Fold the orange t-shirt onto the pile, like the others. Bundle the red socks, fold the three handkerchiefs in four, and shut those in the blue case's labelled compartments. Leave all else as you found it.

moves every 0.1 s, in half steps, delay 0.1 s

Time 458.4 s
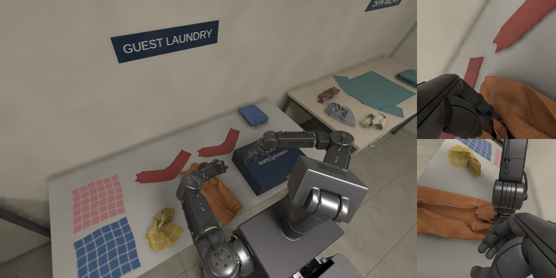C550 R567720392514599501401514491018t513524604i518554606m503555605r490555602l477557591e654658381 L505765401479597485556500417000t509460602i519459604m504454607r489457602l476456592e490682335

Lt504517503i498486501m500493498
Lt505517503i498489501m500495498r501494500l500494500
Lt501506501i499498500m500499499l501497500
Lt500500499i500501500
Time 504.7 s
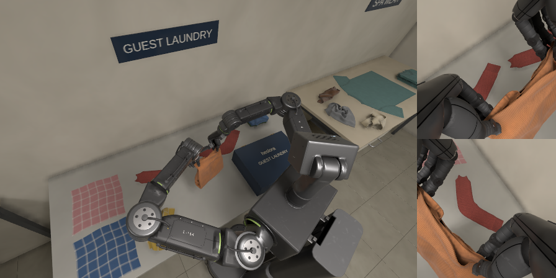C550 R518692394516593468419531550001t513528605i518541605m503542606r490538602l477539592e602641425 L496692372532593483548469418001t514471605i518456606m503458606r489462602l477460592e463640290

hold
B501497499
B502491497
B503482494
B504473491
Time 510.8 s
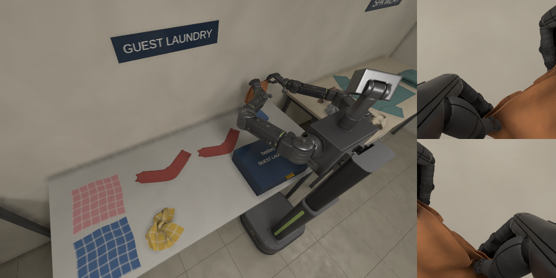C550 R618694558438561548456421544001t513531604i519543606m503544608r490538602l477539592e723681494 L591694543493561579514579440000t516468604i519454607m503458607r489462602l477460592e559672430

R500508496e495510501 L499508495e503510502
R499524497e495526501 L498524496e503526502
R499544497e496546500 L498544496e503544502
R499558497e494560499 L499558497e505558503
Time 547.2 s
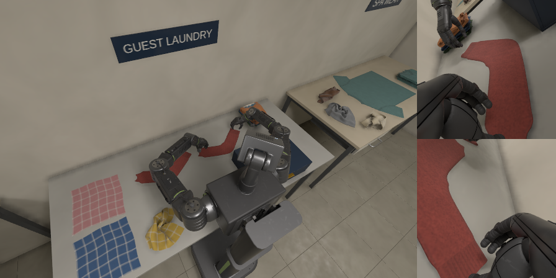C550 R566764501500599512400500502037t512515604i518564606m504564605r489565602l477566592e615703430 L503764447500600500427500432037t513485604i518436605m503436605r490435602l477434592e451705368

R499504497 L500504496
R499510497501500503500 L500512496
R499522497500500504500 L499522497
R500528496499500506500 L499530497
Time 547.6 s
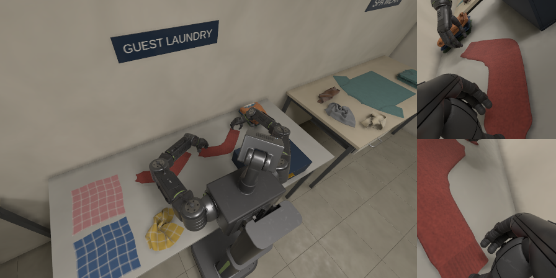C550 R566766501499599512400499502037t512515604i518564606m504564605r489565602l477566592e615704430 L503766447500600500427500432037t513485604i518436605m503436605r490435602l477434592e451706368

R499534497499500506500 L499534497
R499534497499500506500 L499534497
R499528497500500504500 L499530497
R500520496500500504500 L499522497e510508503
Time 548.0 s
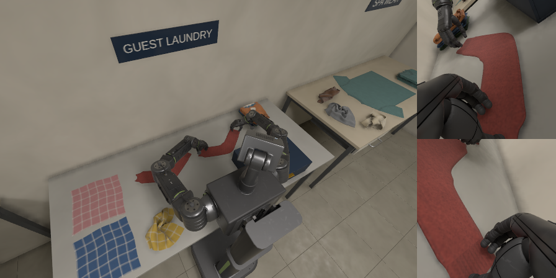C550 R566771501496599511400496502037t512515604i518564606m504564605r489565602l477566592e612707430 L503771447500600500427500432037t513485604i518436605m503436605r490435602l477434592e453709368

R500512496 L500512496
R500504496
hold
hold
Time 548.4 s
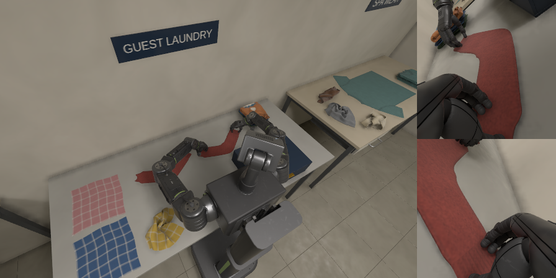C550 R567774500494599511400494502037t512515604i518564606m504564605r489565602l477566592e610709430 L503774447500600500427500432037t513485604i518436605m503436605r490435602l477434592e454710368

Rt501499501
hold
Rt501502501i500496500m500497500r500497500l500498500 Lt500497500i500502500m500503500r500503500l500503500
R498502496t501505500i500494500m500495500r500495500l500496500 L502500501t500495500i500504500m500505500r500505500l500505500
Rt501506500i500494500r500495500l500496500 L503500502t500495500m500505500l500505500
R495502497i500493500m500495500r500495500l500496500 L505500503t500495500i500504500m500505500r500505500l500505500
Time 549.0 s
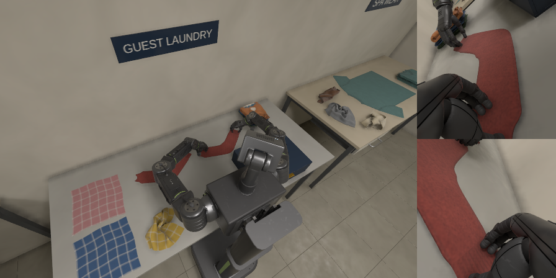C550 R567774501494599511400494502034t512516605i518561606m504562605r489562602l477565592e610709430 L503774447500600500427500432033t513483605i518437605m503438605r490437602l477436592e454710369

Rt501506500i500493500m500495500r500495500l500495500 L505500503t500496500i500504500m500505500r500505500l500505500
R495502497t501506500i500493500m500495500r500495500 L505500503t500496500i500504500m500505500r500505500l500505500
R495502497t501506500i500493500m500495500r500495500l500495500 L505500503t500496500i500504500m500505500r500505500l500505500
Rt501506500i500493500m500495500r500495500l500495500 L505500503t500496500i500504500m500505500r500505500l500505500
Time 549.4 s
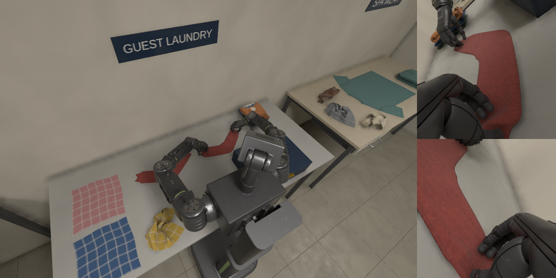C550 R566774501494599511400494502020t512522605i518553606m504555605r489555602l477558592e610709430 L504774448500600500427500432021t513478605i518443605m503445605r490444602l477443592e455710370

R495502497t501506500i500492500m500495500r500495500l500495500 L505500503t500496500i500504500m500505500r500505500l500505500
Rt501506500i500492499m500495500r500494500l500494500 L505500503t500495500i500504500m500505500r500505500l500505500
R496502495t501506500i500492499m500495500r500494500l500494500e493496505 L505500503t500495500i500504500m500505500r500505500l500505500
R496502495t500506500i500492498m500495500r500494500l500494500 L505500503t500495500i500504500m500505500r500505500l500505500
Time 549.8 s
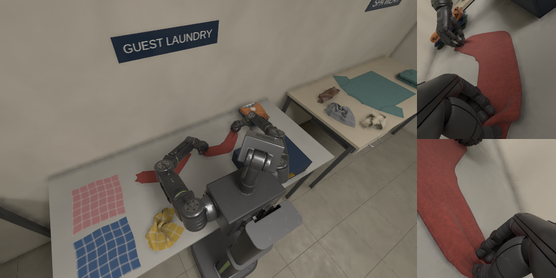C550 R565774501494599511400494502008t512528605i518546606m504550605r489550602l477553592e609709430 L505774449500600500427500432013t513474605i518448605m503450605r490449602l477449592e456710370

Rt501506500m500495500r500494500l500494500 L503500502t500495500i500504501m500505500r500505500l500505500
Rt501507500m500495500r500494500l500494500 L502500501t500495500i500504501m500505500r500505500l500505500
Rt501503499m500494500r500494500l500494500 Lt499494500i500504500m500505500r500505500l500505500
Rm500494500l501494500 Lt499494500i500506500m500506500r500505500l500505500
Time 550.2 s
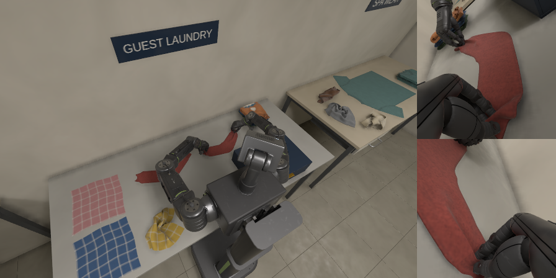C550 R565774501494599511400494502000t512530606i519542605m504545606r489543603l476546592e609708431 L506774450500600500427500432003t513469605i518453606m503455606r490455602l476455592e457710371

Rt501507498m500499499r500497499 Lt499492499i500507499m500506499r500505500l501504500
R499502497t503526491i498488495m500495497 Lt500496499m500503499
Rt506541478i496480489m501491493 L499502497t500493498i500505498m500503498
Rt509549465i496473483m501487491 Lt502474490i498513495m501508496
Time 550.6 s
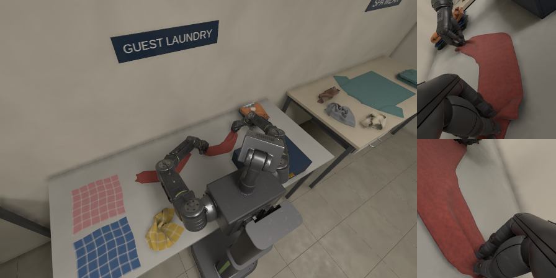C550 R565774501494599511400494502000t511532606i517542605m503542606r489538602l477540592e609708431 L506774450500600500427500432001t513470606i518456606m503457606r490461603l477460592e457710371

Rt510547466 Lt504458478i497520490m501512494
Rm503487492 Lt508449465i497527485m502516491
Li498527484
hold
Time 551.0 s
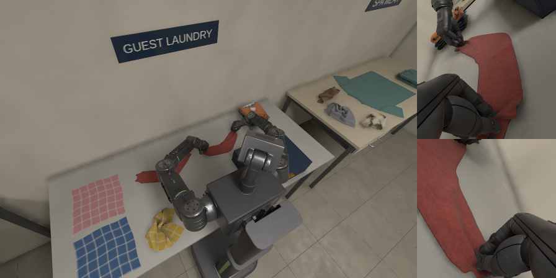C550 R564774501494599511400494502000t511536605i518541605m503544606r489538602l477540592e609708431 L506774450500600500427500432000t514468606i518455606m504457606r490461603l477460592e457710371

hold
Lt507451465
R499498497 L499500497
R501482494 L500484496
R502460492 L502462492
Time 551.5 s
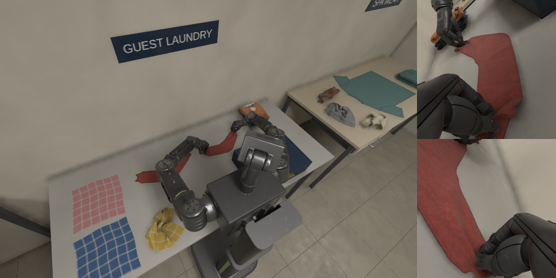C550 R564774501494599511400494502000t511536604i518541605m502544605r489538602l477540592e609708431 L506774450500600500427500432000t513467606i518455606m503458606r490461603l477460592e457710371

R503436488 L503438488
R501422482t510543468 L502422485
R498416476 L497416477e469452494
R491414472 L490414473
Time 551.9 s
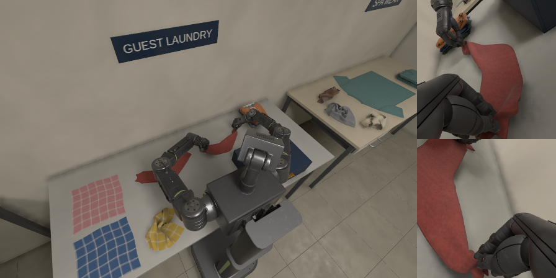C550 R565762498494599511400494502000t510537604i518541605m502544605r489538602l477540592e618702429 L506762448500600500427500432000t513467606i518455606m503458606r490461603l477460592e452703370

R481416466 L481416466
R473418459 L471420458
R463426453e524466495 L463426453
R456434449e519468495 L456434449
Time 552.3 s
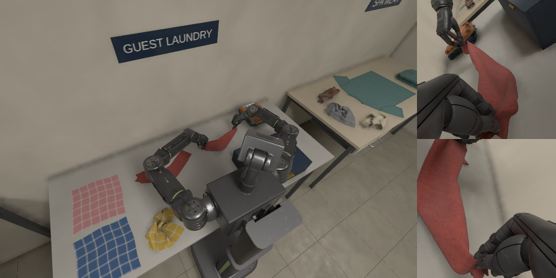C550 R562749493494599511400494502000t510538604i518541605m502544605r489538602l477540592e624697428 L503749443500600500427500432000t513467606i518455606m503458606r490461603l477460592e446697367

R446450446 L445452447
R441466443 L436466447498502499500
R433482440497502501500 L427482446e453490441
R427490439 L421492445498504499500e455496434
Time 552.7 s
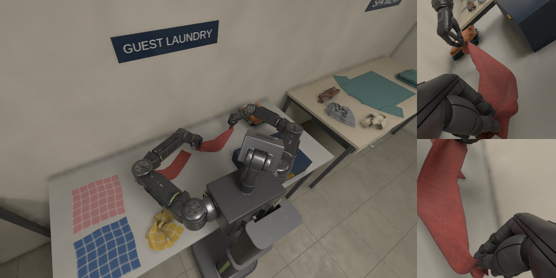C550 R551741483494599511400494503000t510538604i518541605m502544605r489538602l477540592e627692426 L492741433500600500426500432000t513467606i518455606m503458606r490461603l477460592e434692355

R422496439500504500500 L419498444e457496431
R423498437 L417500443500504500500
R423498437 L417500443
R425498438499502502500 L417500443
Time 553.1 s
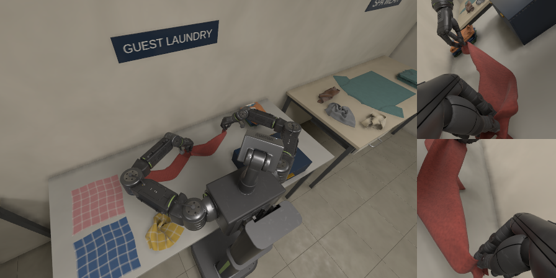C550 R539740474495599511400494504000t511538604i518541605m502544606r489538602l477540592e625691428 L479740425500600501425501434000t513467606i518455606m503458606r490461603l477460592e428691346

R424498440 L419500444497502501500
R424498440499502502500e459498518 L419500444497504501500
R423498437500502500500e454494520 L419500444
R425498438e450496519 L419498444500502500500
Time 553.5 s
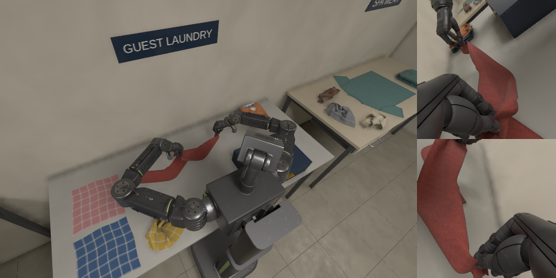C550 R523740462495599511400494506000t511538604i518541605m502544605r489538602l477540592e618691431 L463741414500600500424500435000t513467606i518455606m503458606r490461603l477460592e422692330

R425498438500502500500e445500519 L419498444500502500500
R424498440e443500518 L421498445500502500500
R424500440502504501500 L421500445
R425500438 L421500445499504502500
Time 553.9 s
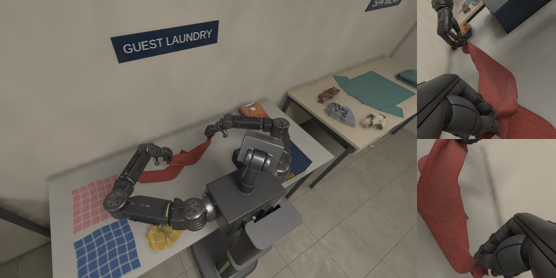C550 R511740453495599511400494507000t511538604i518541605m502544605r489538602l477540592e611691434 L450740406500600500423501436000t513467606i518455606m503458606r490461603l477460592e420692321

R425498438 L421500445
R427498439499502502500 L421498445
R426500441 L422500443500502500500
R426502441499502502500 L421502445e499490465
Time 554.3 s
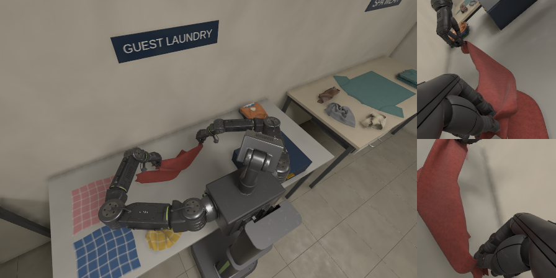C550 R496740442495599511401494509000t511538604i518541605m502544605r489538602l477540592e596692437 L434741395500600501422500437000t513467606i518455606m503458606r490461603l477460592e420691309

R429506443 L426506448500502500500
R432508446e425504498 L430508450
R441510454e431506495 L439510453
R449508461 L449510461
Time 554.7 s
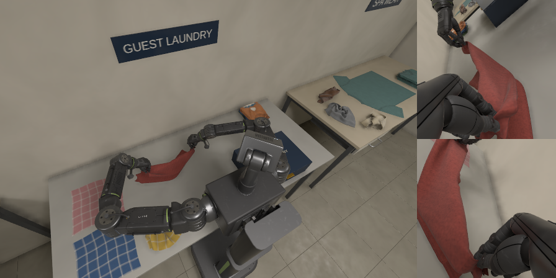C550 R484742433495599511401494509000t511538604i518541605m502544605r489538602l477540592e586694437 L422742387501600501422501438000t513467606i518455606m503458606r490461603l477460592e420690304

R469506473 L468506475
R486502488
hold
L503498499
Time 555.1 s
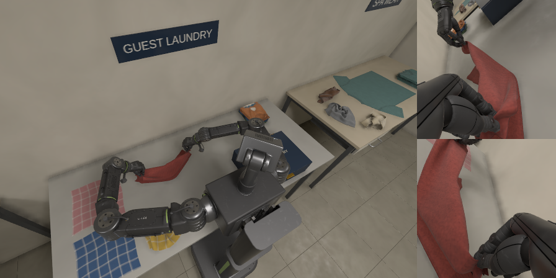C550 R479743429495599511401494509000t511538604i518541605m502544605r489538602l477540592e578694436 L416743383501600501422501438000t513467606i518455606m503458606r490461603l477460592e420690301

hold
hold
hold
R503500499 L504498500
R506500501 L506498501
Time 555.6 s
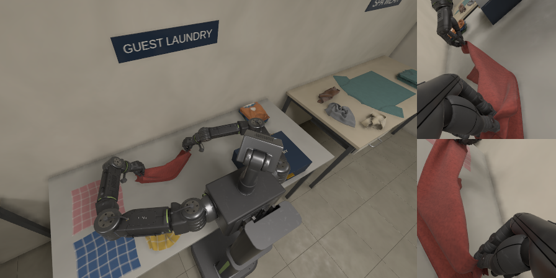C550 R479743429495599511401494509000t511538604i518541605m502544605r489538602l477540592e578694436 L416743383500600501422501438000t513467606i518455606m503458606r490461603l477460592e420690301

hold
hold
R503500499
hold
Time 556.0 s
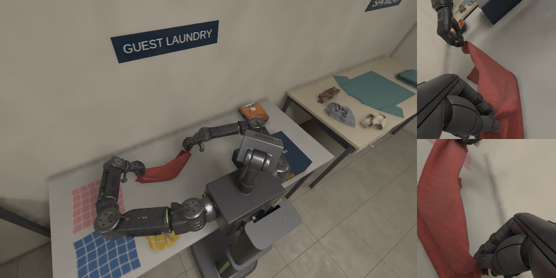C550 R479743430495599511401494509000t511538604i518541605m502544605r489538602l477540592e578695436 L417743384500600501422501438000t513467606i518454606m503458606r490461603l477460592e420690301

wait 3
R507504492 L506504494
R508512491 L508512491
R504520498 L504522498
R496526511 L496526511
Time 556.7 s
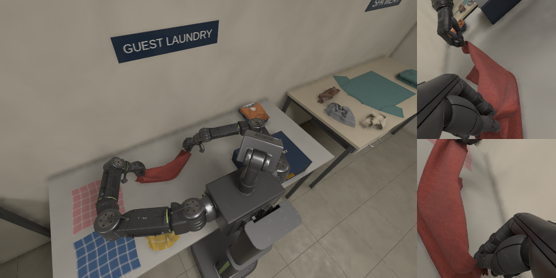C550 R479744429495599511401494509000t511538604i518541605m502544605r489538602l477540592e579696436 L417745383500600500422500438000t513467606i518454606m503458606r490461603l477460592e420691301

R488530525 L488528525
R485532533 L484530532
R484534535 L483532534
R485534530 L485534533499500502500
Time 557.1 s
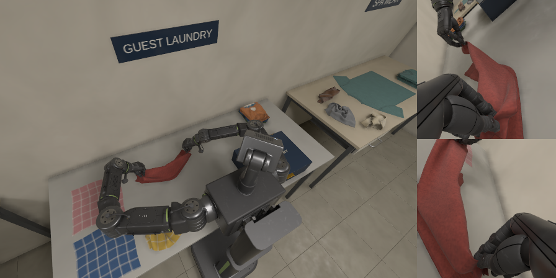C550 R477749432495599511401494509000t511538604i518541605m502544605r489538602l477540592e577698435 L415749386501600500422501438000t513467606i518454606m503458606r490461603l477460592e420693305

R486538529 L487536530
R488540525502502501500 L488540525
R489544523 L490542522
R490544522 L491544520
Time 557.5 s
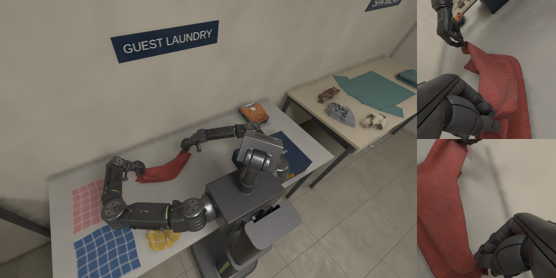C550 R475756438495599510401494509000t511538604i518541605m502544605r489538602l477540592e574701434 L412756392501600500422500438000t513467606i518454606m503458606r490461603l477460592e420696313

R492546518e480518491 L492546518
R494548515 L494548515
R498548511 L496548511
R499548506 L498548508
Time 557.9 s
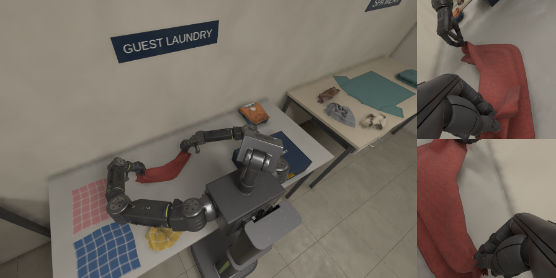C550 R472766442495599511401494510000t511538604i518541605m502544605r489538602l477540592e570706432 L410766396500600500422500438000t513467606i518454606m503458606r490461603l477460592e422702321

R500542504 L500540504
R501532503 L502532501
R502518501 L502516501
L503506499
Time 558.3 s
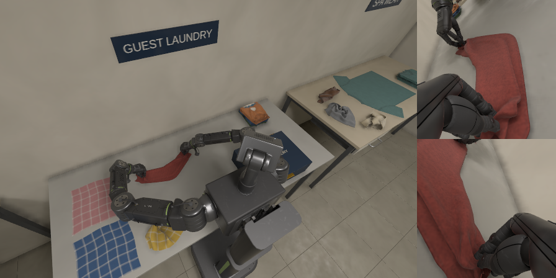C550 R472772443495599511401494510000t511538604i518541605m502544605r489538602l477540592e569709431 L410772397500600500422500438000t513467606i518454606m503458606r490461603l477460592e423705323

hold
hold
R504502498t508538474i496478487m502489494r500502501l499502500 L501500498t506456471i497525487m502512492r499498500l499498500
R505502499t505516491i499495497m501501498r499512502l497512502 L498500496t502477488i499507496m501499497r499492500l497489502
R508502498t502487500i500517501m501516500r499522501l498521501 L496500495t499508498i500488499m501485499r499479501l498479501
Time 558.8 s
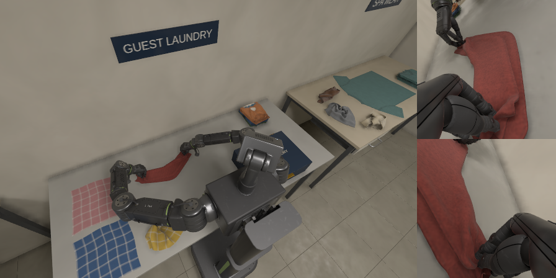C550 R472773443495599511401494510000t511538604i518541605m502544605r489539602l477540592e569709430 L410773397500600500422500438000t513467606i518454607m502457606r489461602l477459592e423705323

R510502499t502476501i499522500m501519500r500520500l500522500 L496500495t499521499i499482499m501482499r500479500l500478500
R510502499t503472501i499523499m501518500l502514499 L496500495t499525499i500481498m501483499
Ri498520498m501514499r501509499 L497498494t499519500i500483498m500484499r501491499e499494506
R508500498t500493499i498514498m501509499l501504499 L497498494t500506500i500489498m500488500r501494499l501495499
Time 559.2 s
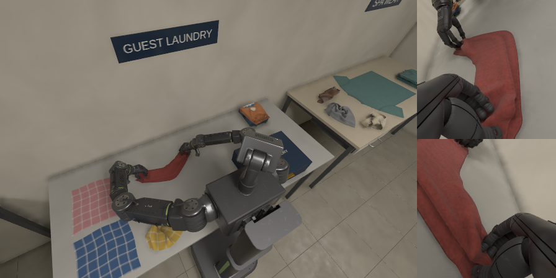C550 R473773443495599511401494510034t513516605i518562605m503563605r489560603l476563593e570709431 L408774396500600500422500438034t513484604i518437605m504439605r489440603l476437592e423705323

R508500498t500501500m501506500 L497498494i500493499m500492500
R510500499i500501500r500501500 L497498494i500501501m500500501r500498500
Ri501494502m500500501 L497498494t500494500i500502502m500500501r500501500l501500500
R508498498i501493502m500498500 L497498494t501484497i500509501m500504500r500501500
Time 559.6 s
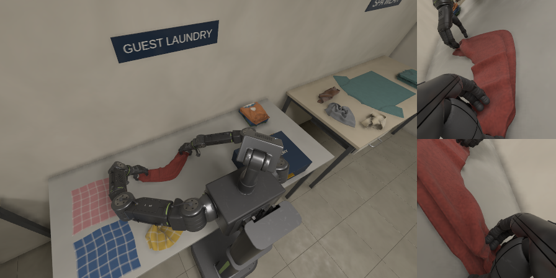C550 R474773443495599511401494510045t513514604i516572603m504570605r489565602l477566592e571709431 L407774395500600500422500438045t513487605i518429604m503430604r490435602l477433592e423704323

R508498498i501494501m500497500 L497498494t502473493i500514499m500506499l500501500
Ri501495500m499497500 Lt503470489i500517497m500509498r500501500l500502500
Rm499497501 Lt501484495i500510498m500507499r500504500l500504500
Ri500497501m499497501 Lt500499501i500503500r500506500l500506500
